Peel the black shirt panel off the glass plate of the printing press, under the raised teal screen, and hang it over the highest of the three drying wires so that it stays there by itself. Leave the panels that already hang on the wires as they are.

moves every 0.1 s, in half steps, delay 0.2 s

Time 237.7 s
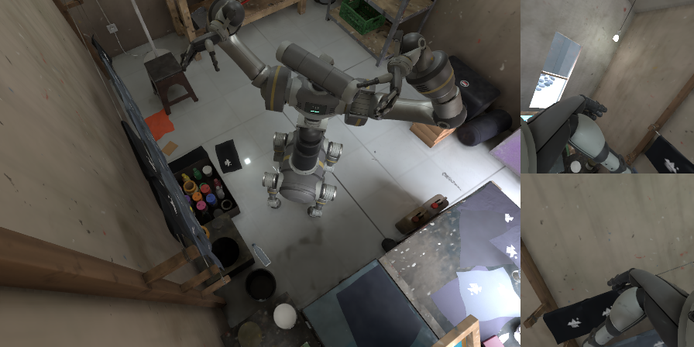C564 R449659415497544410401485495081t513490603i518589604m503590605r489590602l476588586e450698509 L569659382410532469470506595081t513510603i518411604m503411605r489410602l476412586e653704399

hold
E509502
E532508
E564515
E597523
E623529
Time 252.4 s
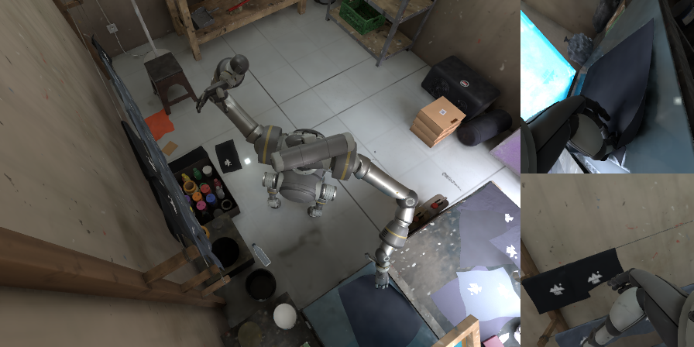C564 R449711416498544410401485495081t513490603i518589604m503590605r489590602l476588586e441763481 L643915286528595488526505596001t515465600i516439604m504462604r490447602l477445592e661824368

Li500514496r500511499l500511500
Lt500490495m500503499
Li501515496
Lt501489494i501516495r500502500
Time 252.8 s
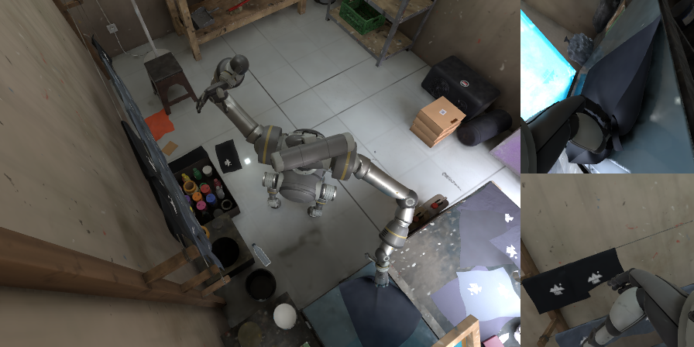C564 R449711416498544410401485495081t513490603i518589604m503590605r489590602l476588586e441763481 L643916286528595488526505596000t516454595i516447603m504470600r489459602l476457592e661824368

Lt501488493
hold
Lt500488492
Li499517494
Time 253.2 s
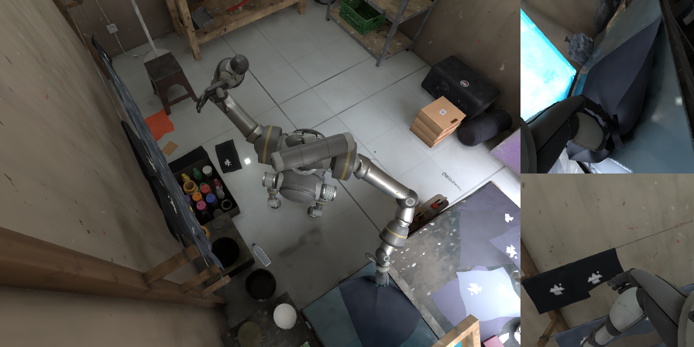C564 R449711416498544410401485495081t513490603i518589604m503590605r489590602l476588586e441763481 L643915286528595488526505596000t517454596i518447604m504472600r489462602l477460592e661824369

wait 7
L499502502500498500500
L497482497498498501500
L497460489495496503500
L498444487493494504500t499494497i499511496m500498501
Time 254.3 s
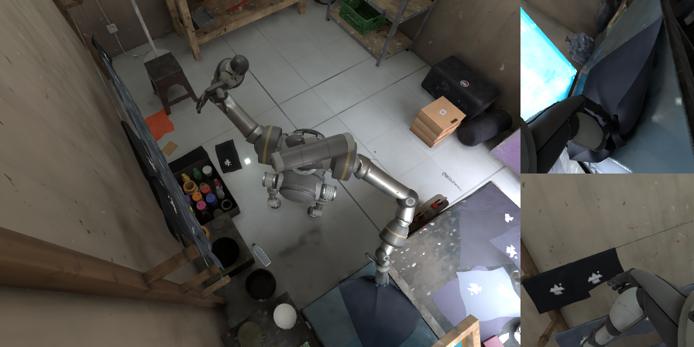C564 R449711415498544410401485495081t513490603i518589604m503590605r489590602l476588586e441764481 L643914285527595487525506597000t517453596i518449604m504472600r489462602l477460592e662823369

L495444488491496503500t499501501i499507497m500496502
L497446489493496504500t499498499i499509496m500497501
L499454491494496505500t497514508i499499501m499491505
L499476496t497512508i500500502m499489505r500496500l500498500
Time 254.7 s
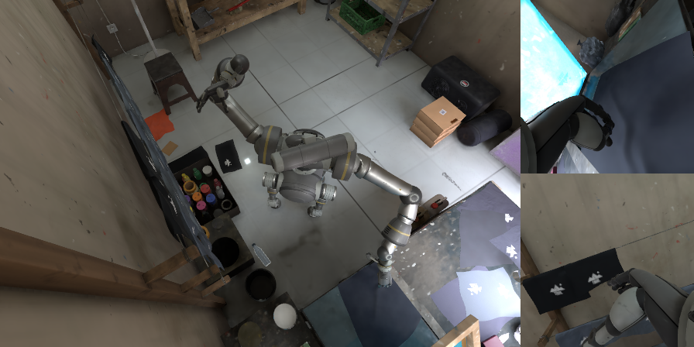C564 R449711415497544410401485495081t513490603i518589604m503590605r489590602l476588586e441763481 L642902283525595482521513597000t516454597i518450604m505470601r489462602l477460592e665818372

Ll500497500
Lt498502502i500504500m500494501l500497500
R500500500 L500500500t499506501i500503500m500491500r501495500l499491501
Lt499508500i500498500m500489500r500490501l500490500
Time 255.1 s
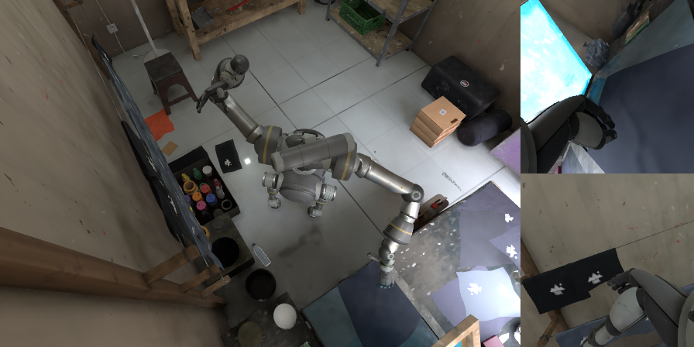C564 R449711415497544410401485495081t513490603i518589604m503590605r489590602l476588586e441763481 L642898282524595481520514597000t513465604i518450606m504460605r489459602l477457592e665817372

Lt499511500i500493500m500489500r500488500l500489500
Lt500512500i500492500m500490500r500487500l500490499
Lt500512500i500490500m500492500r500492499l499489500
Lt500512500i500489500m500491500r500491500l500488500
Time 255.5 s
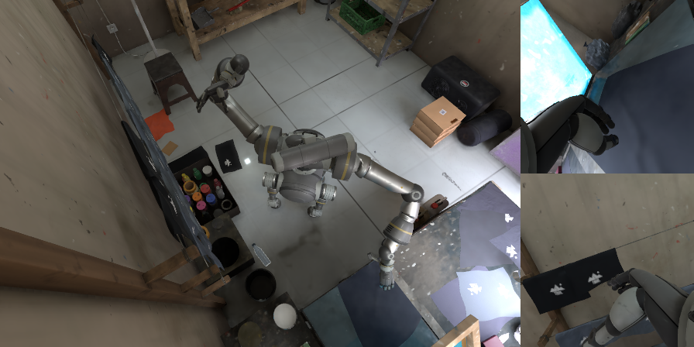C564 R449710416498544410401485495081t513490603i518589604m503590605r489590602l476588586e441763481 L642898282524595481520514597016t512475604i518446605m504447605r490446602l477445592e665817372

Lt500512500i500488500m500490500r500491500l500488500
Lt500512500i500488500m500490501r500490501l501488499
Lt500512500i500488500m500488501r500489501
Lt500511500i500489500m500488500r500488500l501493498
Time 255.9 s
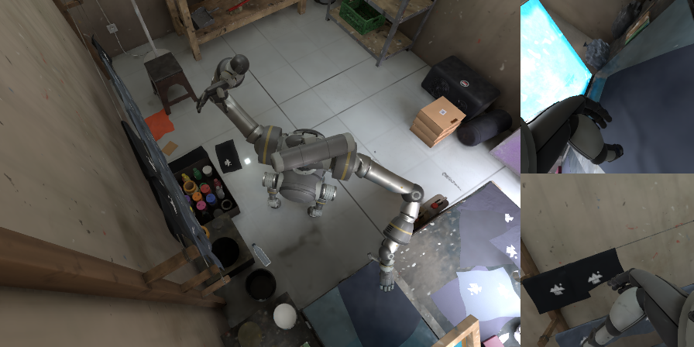C564 R449710416497544410401485495081t513490603i518589604m503590605r489590602l476588586e441763481 L642898282524595481520514597044t512490604i518432606m504435605r490435602l477429592e665817372

Lt500511500i500491500m500487500r500488500l500493498
Lt501509500i500492500m500486499r500488499l500492497
Lt501508500i500491499m500487500r500487499l500492496
L501506504t500507499i500493499l500494497
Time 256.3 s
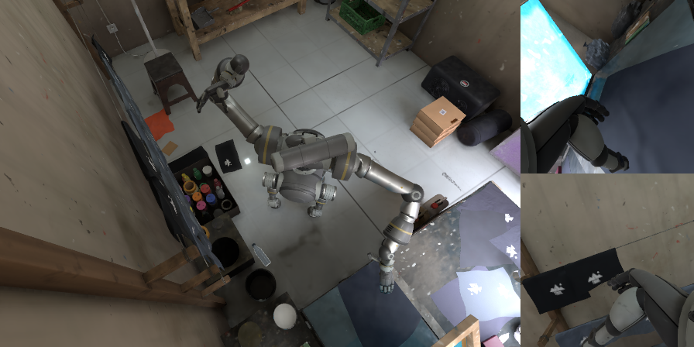C564 R449710416497544410401485495081t513490603i518589604m503590605r489590602l476588586e441763481 L642898282524595481520514597072t513504604i518418606m503419606r489420603l477419589e665817372

L501520517504502499500i500496499m500496500
L503534530507502496500r500498500l499496498
L505544539510504495500l499498499
L504544541509504497500
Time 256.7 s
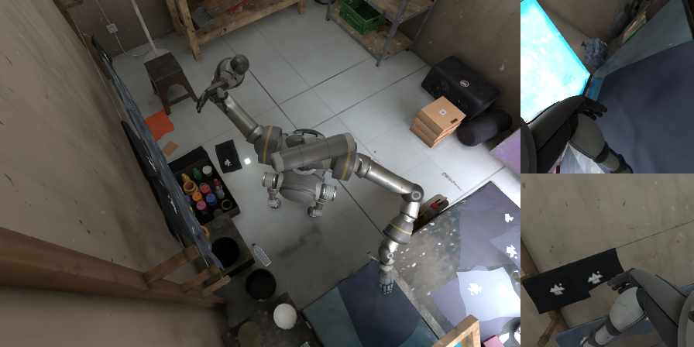C564 R449711416497544410401485495081t513490603i518589604m503590605r489590602l476588586e441763481 L642902285525595483521511597081t513510603i518411604m503410606r489410602l477413586e665817373

L504538535509504497500
L503528524507502498500
L502514513
hold
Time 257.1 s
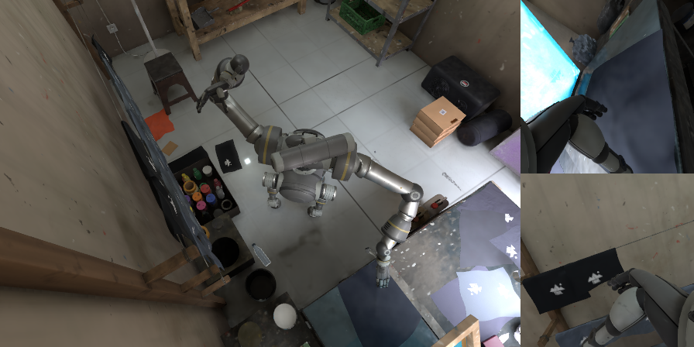C564 R449711416498544410401485495081t513490603i518589604m503590605r489590602l476588586e441763481 L643910293527596489524505597081t513510603i518411604m503410605r489410602l476412586e666819374

hold
hold
L501506498
L499518498501500498500
L498528499
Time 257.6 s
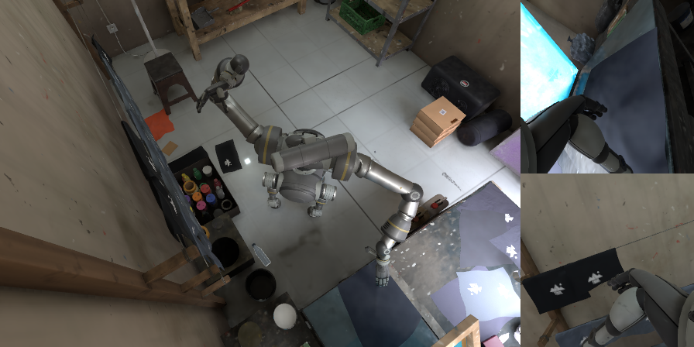C564 R449711416498544410401485495081t513490603i518589604m503590605r489590602l476588586e441763481 L644911293527596489524504597081t513510603i518411604m503410605r489410602l476412586e666819374

L500530500
L500526500
L500524500
L501528502
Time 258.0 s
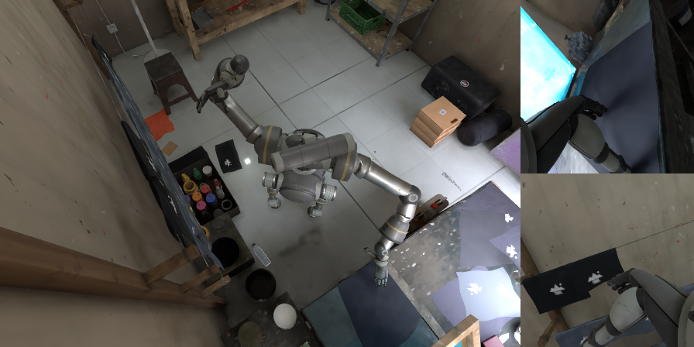C564 R449711416498544410401485495081t513490603i518589604m503590605r489590602l476588586e441763481 L643916293528595489524504597081t511512603i518411604m503410605r489410602l476412586e664822373

Lt504496502
L505520506t506494503
L505516506t508493503
L503514503t509493503
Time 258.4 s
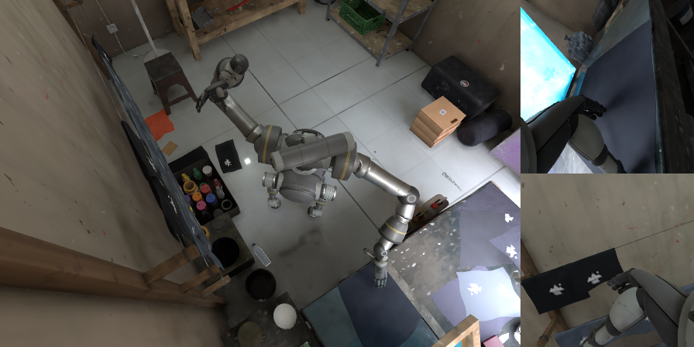C564 R449711416498544410401485495081t513490603i518589604m503590605r489590602l476588586e441763481 L643916293528595489524504597081t508515601i516409604m503410605r489410602l476412586e664823372

Lt509493503i502503501
Lt510492503i502504502
L501514502
Lt510491504i502505502
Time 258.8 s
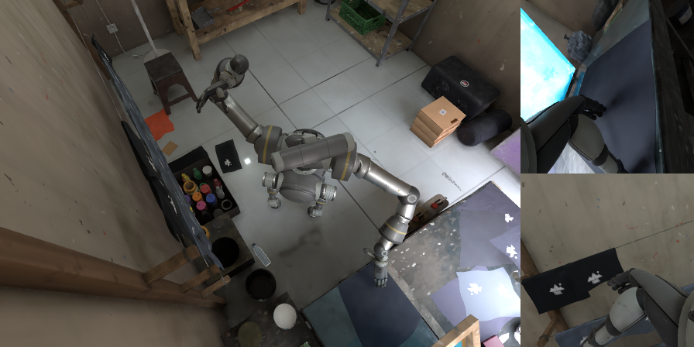C564 R449711416498544410401485495081t513490603i518589604m503590605r489590602l476588586e441763481 L643916293528595490524504597081t509514602i518408603m503410605r489410602l476412586e664823372

Lt506492503i500509502m500503500r500503500l500502501
L499514502t503492503i500507502m500505500r500506500l500504502
L499512502l500503501
Li501508501m500504499r500505500
Li501509501m500504500r500506500
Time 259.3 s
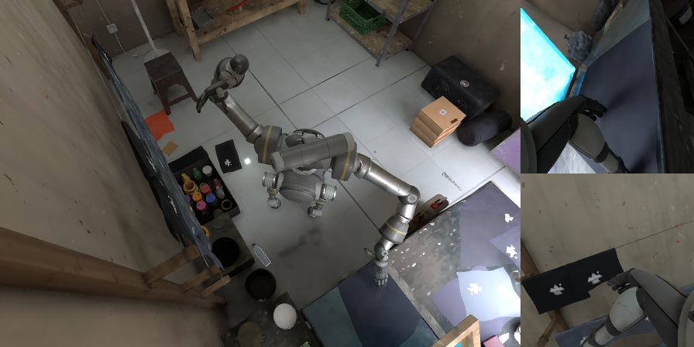C564 R449711416498544410401485495081t513490603i518589604m503590605r489590602l476588586e441763481 L643916293528595489524504597081t509513602i517412604m503414605r489414602l477415587e664823372

Lm500505500r500506500l500502502
Li501508501m500506500r500506500l500505503
Li501509501m500505500r500506500l500508504
Lt504498501m500505500r500506500l501500500
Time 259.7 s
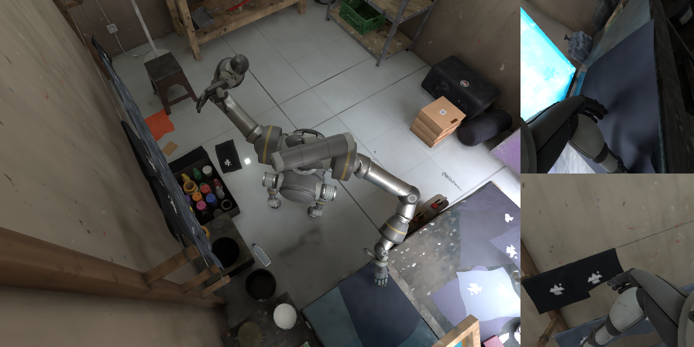C564 R449711416498544410401485495081t513490603i518589604m503590605r489590602l476588586e441763481 L643916293528595489524504597081t509511603i517417604m504419605r490421602l476417588e664823373

Li501508501m500505500r500505500l501500500
Lt504499501i501508501m500505500r500505500l500502501
Lm500505500r500505500
Li501508501m500505500r500505500l500504502
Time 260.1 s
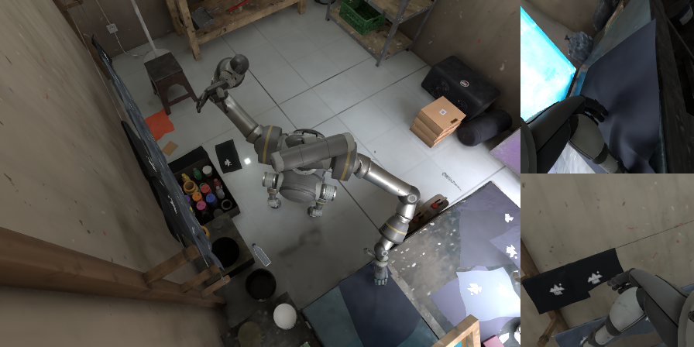C564 R449711416498544410401485495081t513490603i518589604m503590605r489590602l476588586e441763481 L643916293528595489524505597076t509512602i517420605m504426605r490428602l477420590e664823373

Lm500505500r500505500l500505501
Lm500505500r500505500l500505500
Lm500505500r500505500l500505500
Lm500505500r500505500l500504500
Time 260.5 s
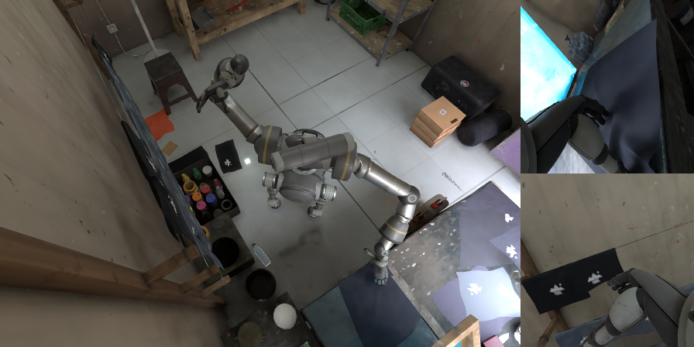C564 R449711416498544410401485495081t513490603i518589604m503590605r489590602l476588586e441763481 L643916292528595488524505597073t509512602i517421605m504432605r490434602l477427592e664823373

L500516506i501502501m500505500r500505500l500505500
Lm500505500r500505500l500505500
L500514506m500505500r500505500l500505500
L501514504i501501500m500505500r500505500l500505500
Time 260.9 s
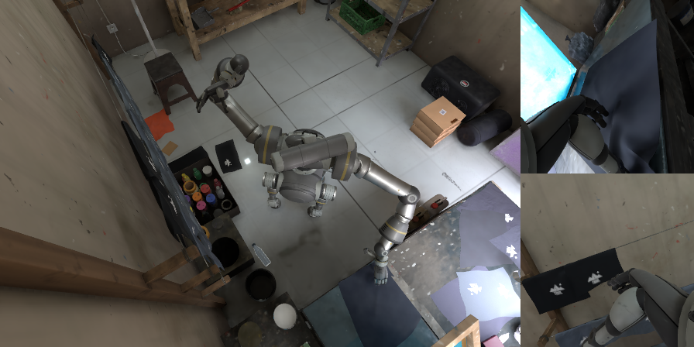C564 R449711416498544410401485495081t513490603i518589604m503590605r489590602l476588586e441763481 L643916293528595488524505597070t509512602i517421605m504438605r490441602l477433592e664823373

Lm500505500r500505500l500505500
Lm500505500r500505500l500505500
Lm500505500r500505500l500505500
Lm500505500r500505500l500505500
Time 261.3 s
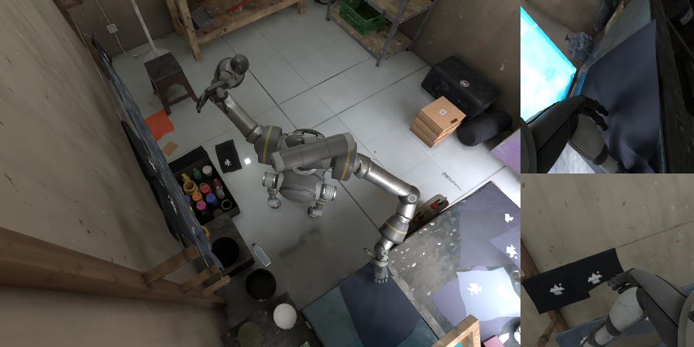C564 R449711416498544410401485495081t513490603i518589604m503590605r489590602l476588586e441763481 L643916293528595488524505597067t509512603i517420605m504445605r490447602l477439592e664823373

Lm500505500r500505500l500505500
Lm500505500r500505500l500505500
Lm500505500r500505500l500505500
Lm500505500r500505500l500505500
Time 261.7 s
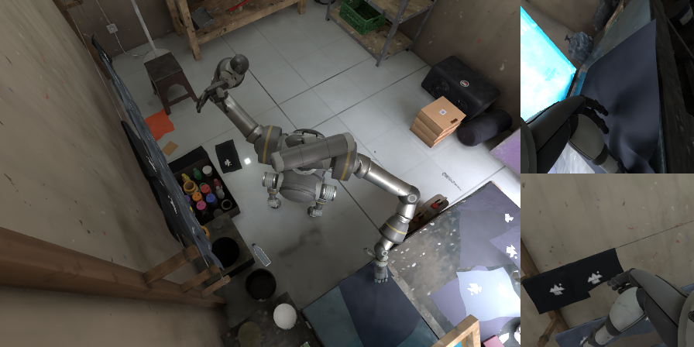C564 R449711416498544410401485495081t513490603i518589604m503590605r489590602l476588586e441763481 L643916293528595489524505597064t509512603i517420605m504451605r490453602l477445592e664823373

Lm500505500r500505500l500505500
Lm500505500r500505500l500505500
Lm500505500l500505500
Lt503490503i501505501m500501499r499494500l499499500
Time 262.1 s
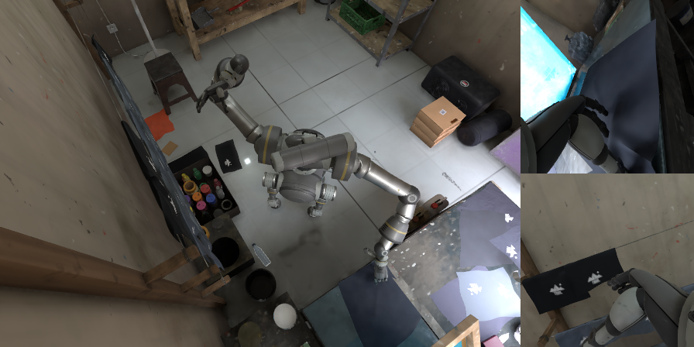C564 R449711416498544410401485495081t513490603i518589604m503590605r489590602l476588586e441763481 L643916293528595489524505597061t509512603i517420605m504457606r490459602l477452592e664823373

Lt504472504i501514501m500504497r500485500l500490500
Lt504455501i500523500m500508495
Lt506450496i500526498m501509494
Lt508461491i500520497m501508496r500499500l500500499
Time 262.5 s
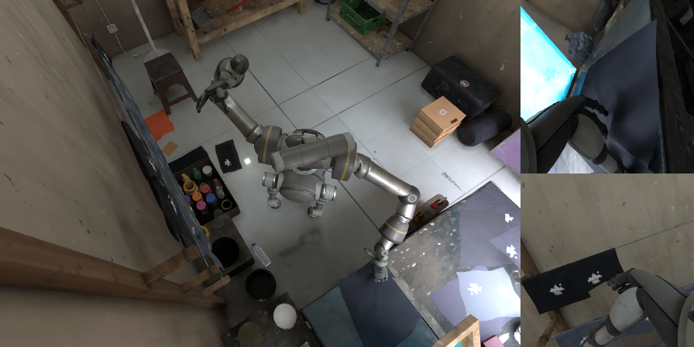C564 R449710416498544410401485495081t513490603i518589604m503590605r489590602l476588586e441763481 L643915293528595489524505597045t507501605i517425605m504461604r489451602l477448592e664822373

L501516502t510465480i500527492m501506498r500505500l500505500
Li500522493r500508500l500508500
Lt509469482i501514495r500510500l500510500
Lt506475486i501506498m502512494r500511500l500511500
